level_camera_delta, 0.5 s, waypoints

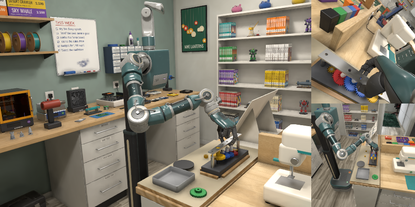R 303 427 1135, -1 100 0, 75 1 -67, 23, tips 15 29 124, 24 67 125, 6 67 125, -10 42 56, -22 41 51. Base. Camera 550, -1 20 98, 100 5 0

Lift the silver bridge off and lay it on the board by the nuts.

R500486501500500500485t501513496i499492498m500493498r499502499l500500500 B500500500
